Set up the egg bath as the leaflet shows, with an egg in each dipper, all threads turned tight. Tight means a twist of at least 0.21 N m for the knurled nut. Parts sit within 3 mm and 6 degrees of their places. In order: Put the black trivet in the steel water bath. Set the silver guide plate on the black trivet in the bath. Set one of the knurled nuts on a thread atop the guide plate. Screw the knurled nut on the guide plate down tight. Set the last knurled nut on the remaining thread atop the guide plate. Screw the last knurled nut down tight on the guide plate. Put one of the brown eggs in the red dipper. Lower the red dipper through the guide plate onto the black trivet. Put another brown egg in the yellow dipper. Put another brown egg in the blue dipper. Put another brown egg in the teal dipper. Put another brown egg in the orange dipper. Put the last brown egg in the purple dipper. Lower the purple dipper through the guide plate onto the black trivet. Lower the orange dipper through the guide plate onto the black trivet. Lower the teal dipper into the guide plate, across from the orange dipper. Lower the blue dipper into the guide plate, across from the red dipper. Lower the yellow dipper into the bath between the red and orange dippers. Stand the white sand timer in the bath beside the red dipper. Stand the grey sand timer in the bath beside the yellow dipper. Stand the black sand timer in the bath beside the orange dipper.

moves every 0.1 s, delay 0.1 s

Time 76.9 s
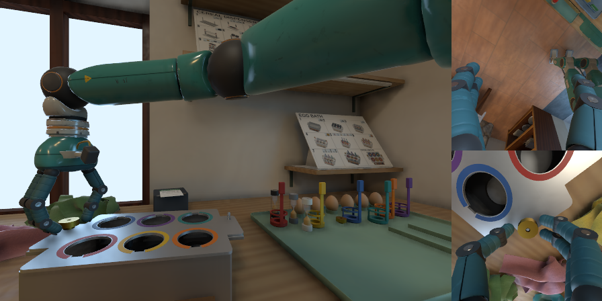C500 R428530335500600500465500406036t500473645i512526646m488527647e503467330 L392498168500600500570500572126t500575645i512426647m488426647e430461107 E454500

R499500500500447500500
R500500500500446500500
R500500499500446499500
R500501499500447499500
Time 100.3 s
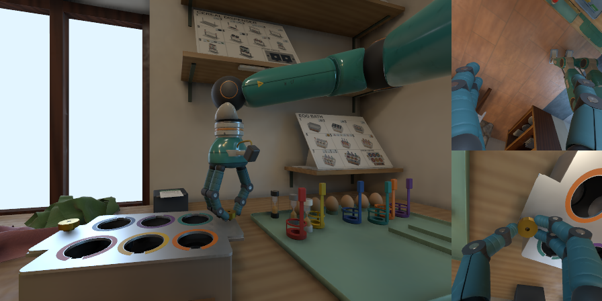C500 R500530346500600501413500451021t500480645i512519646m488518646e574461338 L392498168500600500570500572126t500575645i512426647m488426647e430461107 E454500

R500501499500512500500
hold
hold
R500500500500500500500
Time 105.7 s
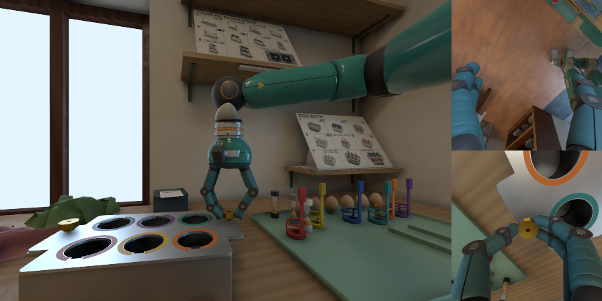C500 R501530346500600500403500524022t500481645i512519646m488520646e575464338 L392498168500600500570500572126t500575645i512426647m488426647e430461107 E454500

R499500500500544500500t500506499m500494499
R499500499500554500500e499496500
R499500500500556500500i500498500
R499500500500557500500t500506498
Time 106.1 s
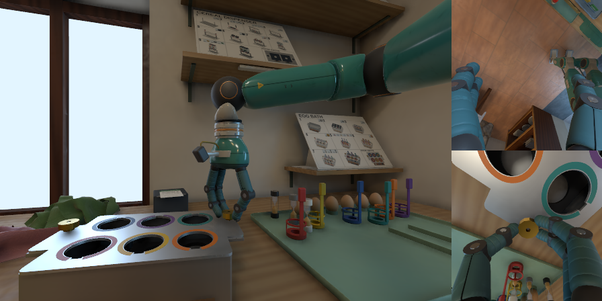C500 R500530346500600500435500576021t500481646i512519646m488520647e574463338 L392498168500600500570500572126t500575645i512426647m488426647e430461107 E454500

R499500500500556500500
R499500500501556500500t500504499i500499500m500496499
R499500501501556500500t500503499i500501500m500497499
R500500501500556500500t500502499
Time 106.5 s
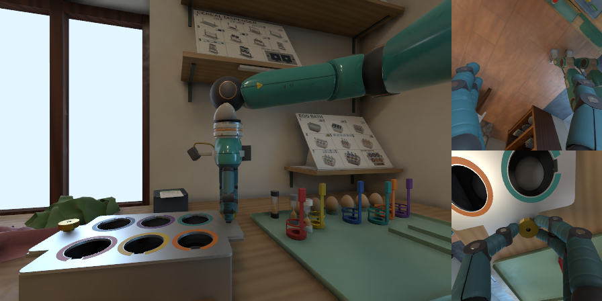C500 R500530346500600500513500599021t500481646i512519646m488520647e574463338 L392498168500600500570500572126t500575645i512426647m488426647e430461107 E454500

R500501501500556500500t500502499m500498499e500497500
R500501501501557500500t500501499i500501500
R500500501501557500500t500503499i500499500m500498499
R500500501500556500500t500505498i500497499m500496499
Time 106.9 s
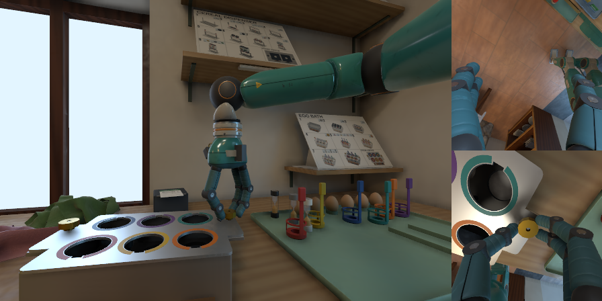C500 R500530346500600500582500557023t500480645i512520646m488520646e574463338 L392498168500600500570500572126t500575645i512426647m488426647e430461107 E454500

R500500501500556500500t500508497i500495498m500495498
R501500501501557500500t500509497i500495498m500494498
R501500501501557500500e502495499
R501500501500556500500i500495499
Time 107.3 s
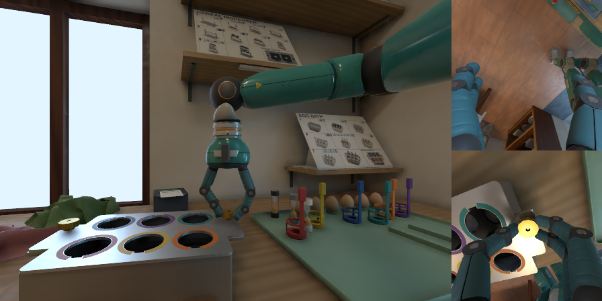C500 R500530346500600500597500478021t500481645i512519646m488518646e574463338 L392498168500600500570500572126t500575645i512426647m488426647e430461107 E454500

R501500501500556500500
R501500500500557500500m500495499
R502500500501557500500
R502500500501556500500
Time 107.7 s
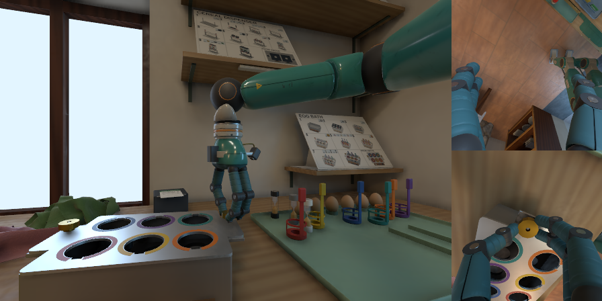C500 R500530347500600500549500413021t500481645i512519646m488518646e574462338 L392499168500600500570500572126t500575645i512426647m488426647e430461107 E454500

R502500499500556500500
R501500499500557500500e500496500
R501500499500556500500t500507498i500497499m500496499
R501500499500556500500m500497499
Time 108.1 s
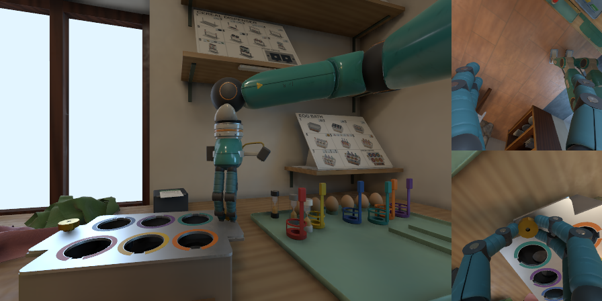C500 R500530346500600500468500405021t500481645i512519646m488518646e574462338 L392498168500600500570500572126t500575645i512426647m488426647e430461107 E454500

R501500498500556500500
R501500498500557500500t500506498
R500500498500552500500i500497499
R500500498500533500500
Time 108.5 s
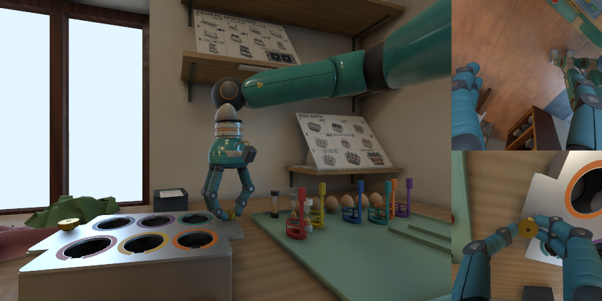C500 R501530346500600500409500459021t500481645i512519646m488519646e574461338 L392498168500600500570500572126t500575645i512426647m488426647e430461107 E454500

R500500499500513500500
hold
hold
R500500499500498500500t500504498i500498499m500497499
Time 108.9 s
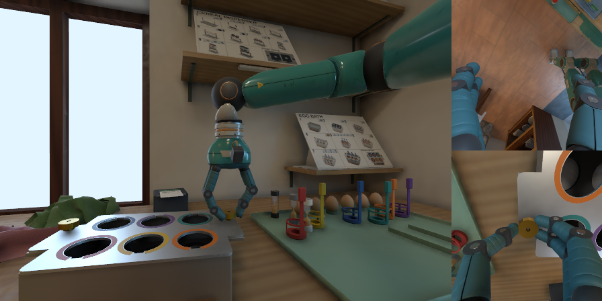C500 R501530346500600500402500478021t500481645i512519646m488519646e574461338 L392498168500600500570500572126t500575645i512426647m488426647e430461107 E454500

R500500499500497500500t500501500i500499500m500499500
R500500499500497500500t500499500i500501500m500501500
R500500499500494500500t500498500i500502500m500502500
R500500499500475500500t500497500i500504500m500504500
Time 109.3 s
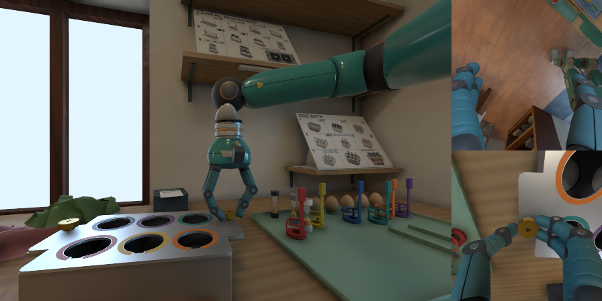C500 R501530346500600500403500475023t500480646i512520646m488520646e574461338 L392498168500600500570500572126t500575645i512426647m488426647e430461107 E454500

R500500500500455500500t500496500i500505500m500505500e499498500
R499500500500446500500t500494500m500506500
R499500501500444500500m500504500
R500501501500445500500i500502501
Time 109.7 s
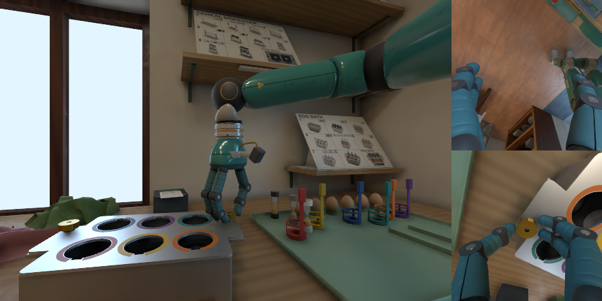C500 R500531346500600500438500422033t500475646i512525646m488525646e574462338 L392499168500600500570500572126t500575645i512426647m488426647e430461107 E454500

R499500501500444500500
R499499500500444500500
R499500500500444499500e497498501
R500500500500444499500
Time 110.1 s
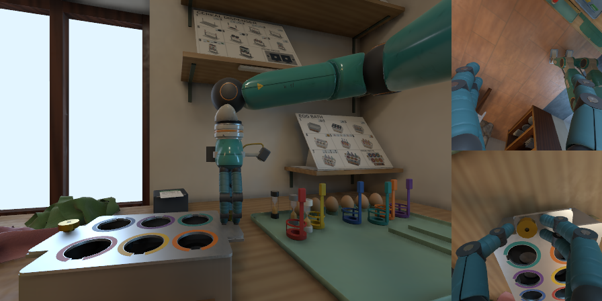C500 R500531346500600500516500401037t500473645i512526647m488526646e574463338 L392499168500600500570500572126t500575645i512426647m488426647e430461107 E454500

R499500500499444500500
R500500499499444500500
R500500499500445500500
R500500499500444500500
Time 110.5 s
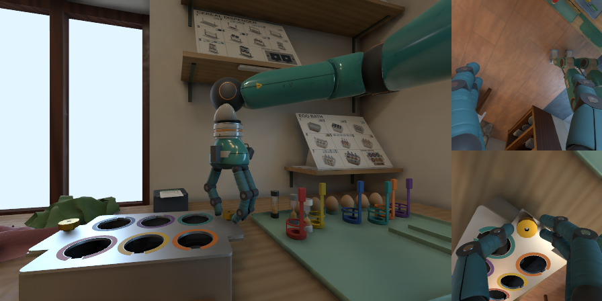C500 R500530346500600500583500445037t500473645i512526647m488526646e574462338 L392498168500600500570500572126t500575645i512426647m488426647e430461107 E454500

R499500500500444500500
R500500500500444500500e500498500
R500500499499445500500
R500500499499445500500
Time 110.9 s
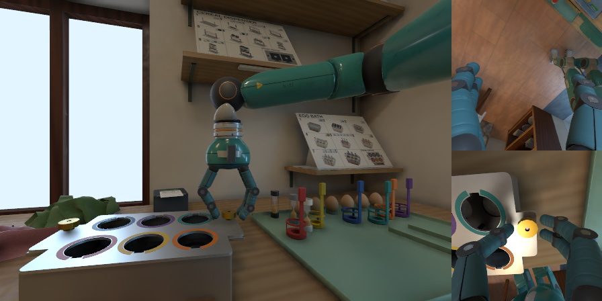C500 R500530346500600500597500524037t500473645i512526647m488526646e574462338 L392498168500600500570500572126t500575645i512426647m488426647e430461107 E454500

R500500500500444500500
R501500500500444500500
R501500499500444500500
R501500500500444500500e499498500
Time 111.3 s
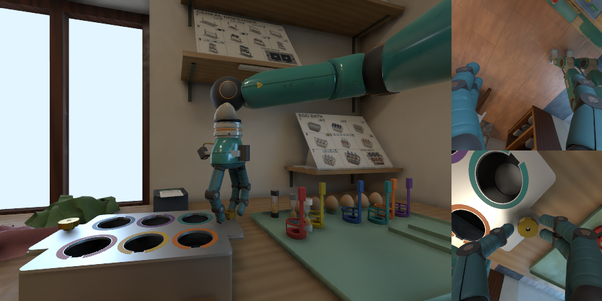C500 R500530346500600500549500587037t500473645i512526647m488526646e574463338 L392498168500600500570500572126t500575645i512426647m488426647e430461107 E454500

R500500500500444500500
R500500500500444500500
R501500500500444500500
R501500500499444499500
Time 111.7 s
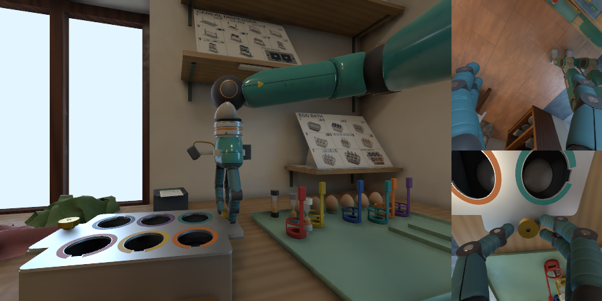C500 R500530346500600500468499595037t500473645i512526647m488526646e574462338 L392498168500600500570500572126t500575645i512426647m488426647e430461107 E454500

R500500501499445499500t500504500i500495500m500496500
R500500501500444500500t500505500i500494500m500495500
R500500500500448500500t500505500e502497499
R501500500500467500500t500505500i500495500m500495500
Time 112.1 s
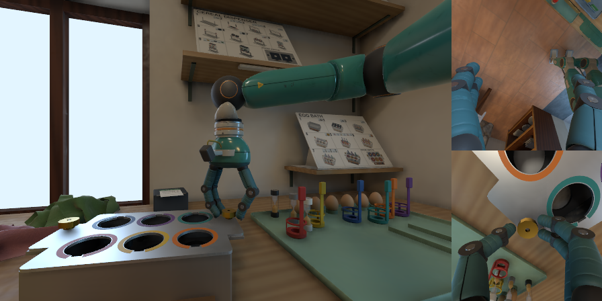C500 R500530346500600500409500542029t500476645i512522647m488523646e575464338 L392498168500600500570500572126t500575645i512426647m488426647e430461107 E454500

Rt500502500i500498500m500499500
Rt500505498i500496498m500496499
R499499500500500500500t500508498i500493498m500494499
Rt500508497i500493498m500493498
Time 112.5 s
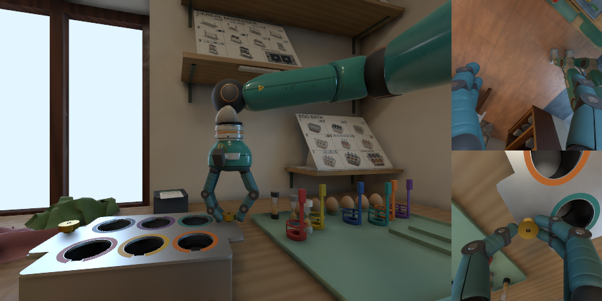C500 R501530345500600500403500523022t500480645i512519646m488520646e575463338 L393498167500600500569500572126t500575645i512426647m488426647e432460106 E454500

hold
Rt500508497m500494498
hold
R500499500500504500500
R500499500500523500500
R499500500500544500500
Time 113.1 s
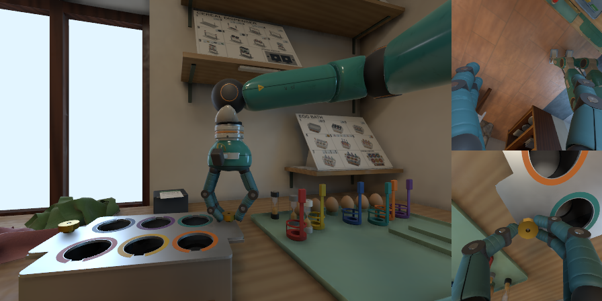C500 R501530345500600500404500529021t500481645i512518646m488520646e575463338 L393498167500600500569500572126t500575645i512426647m488426647e432460106 E454500

R499500500500554500500
R499499500501556500500
R500499500501556500500
R500500500500556500500e500497500
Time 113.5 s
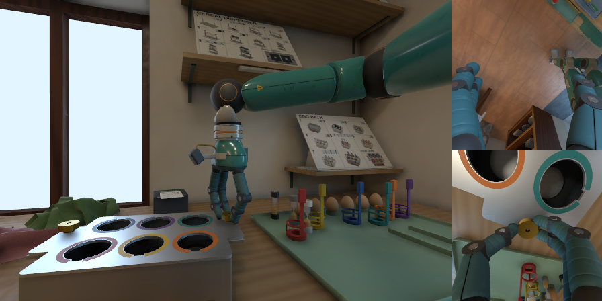C500 R501530345500600500452500588021t500480645i512517646m488520646e575464338 L393498167500600500569500572126t500575645i512426647m488426647e432460106 E454500

R500500500500557500500
R500499500500557500500
R500499501501556500500
R500500501501556500500
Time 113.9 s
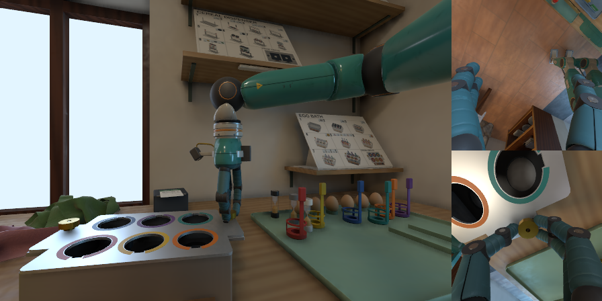C500 R500530346500600500534500594021t500481645i512518646m488520646e574463338 L392498168500600500570500572126t500575645i512426647m488426647e430461107 E454500

R500500500501556500500e499497500
R500500501500557500500
R501499501500557501500
R501499500500556501500
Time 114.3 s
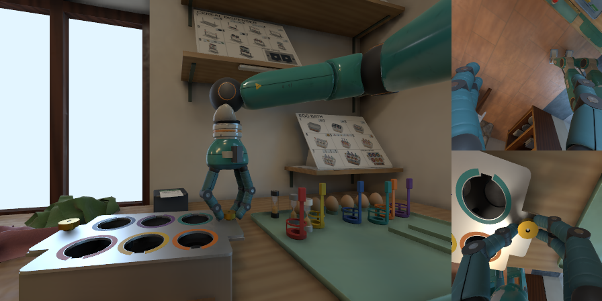C500 R500531346500600500592500539021t500481645i512518646m488520646e573463338 L392498168500600500570500572126t500575645i512426647m488426647e430461107 E454500

R501500500500556500500
R501500500500556500500
R501500500501557500500e498497500
R501500500500557500500
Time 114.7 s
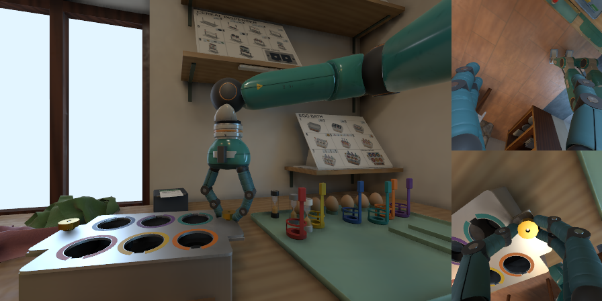C500 R500531346500600500591500458021t500480645i512517646m488520646e574463338 L392498168500600500570500572126t500575645i512426647m488426647e430461107 E454500

R501499500500556500500
R501500500500556500500
R501500499500557500500
R501499499500557500500e499496500
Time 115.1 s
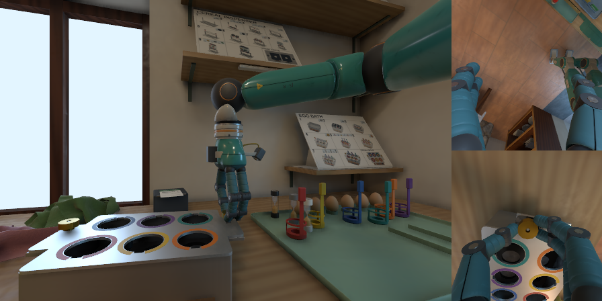C500 R500531347500600500530500405021t500481645i512517646m488520646e574462338 L392498168500600500570500572126t500575645i512426647m488426647e430461107 E454500

R501500499500556500500
R500500499501556500500
R500500499501556500500
R500500499500556500500
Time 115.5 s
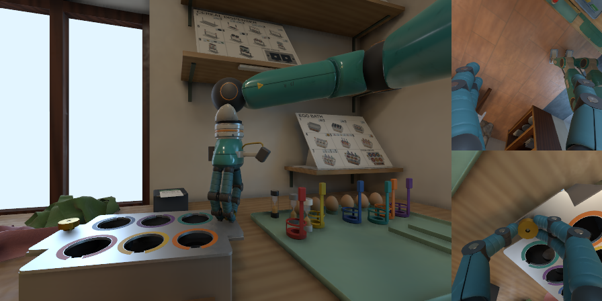C500 R501530346500600500449500414021t500480645i512517646m488520646e574461338 L392498168500600500570500572126t500575645i512426647m488426647e430461107 E454500

R500500499500557500500
R500500499500553500500
R500500499500533500500e500496500
R500499500500512500500
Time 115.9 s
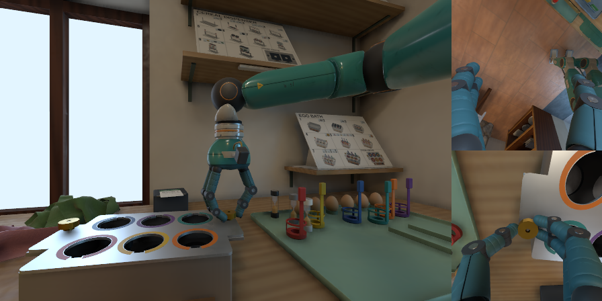C500 R501531346500600500404500474021t500481645i512517646m488520646e574462338 L392498168500600500570500572126t500575645i512426647m488426647e430461107 E454500

hold
R500500500
Rt500506498i500496499m500495499
R500500500500499500500t500502500i500499500m500498500
R500500500500498500500t500499500i500501500m500501500
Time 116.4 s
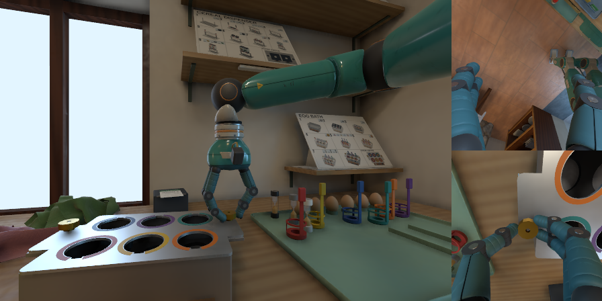C500 R501531346500600500403500478021t500480645i512517646m488520646e574461338 L392498168500600500570500572126t500575645i512426647m488426647e430461107 E454500

R500500500500498500500t500498500i500502500m500502500
R500500500500494500500t500497500i500503500m500504500
R500500500500476500500t500496500i500504500m500505500
R500500500500456500500t500495500i500507500
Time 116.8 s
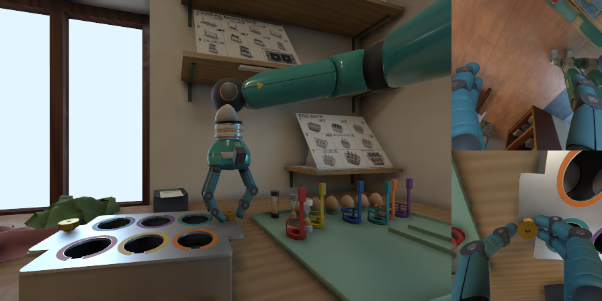C500 R501531346500600500405500469027t500478645i512520647m488522646e574461338 L392498168500600500570500572126t500575645i512426647m488426647e430461107 E454500

R500500501500446500500m500503500
R499500501500444500500t500497500
R499500500500444500500
R500500500500444500500
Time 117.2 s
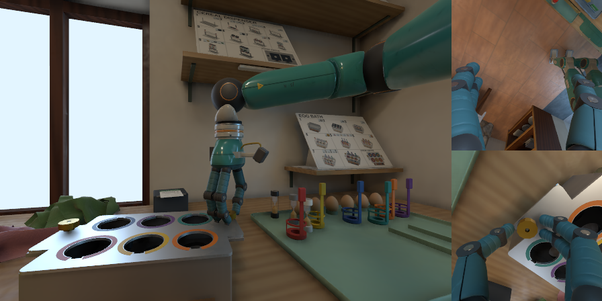C500 R500531346500600500455500411036t500473645i512526647m488526647e574462338 L392498168500600500570500572126t500575645i512426647m488426647e430461107 E454500

R500500500500445500500e499498500
R499499500500445499500
R499499500500444499500
R500501500499444500500
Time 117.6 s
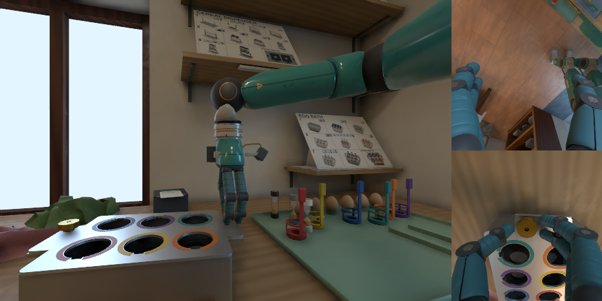C500 R500531346500600501535500406037t500473645i512526647m488526647e574462338 L392498168500600500570500572126t500575645i512426647m488426647e430461107 E454500

R500500500499444500500
R499499500500444500500
R499500499500444500500e500497500
R500501499500444500500
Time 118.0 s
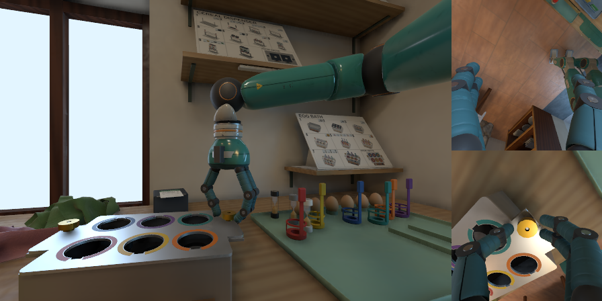C500 R500531346500600500593500462037t500473645i512526647m488526647e574463338 L392498168500600500570500572126t500575645i512426647m488426647e430461107 E454500

R500499500500444500500
R501500500500445500500
R500500500499445500500
R500500499499444500500
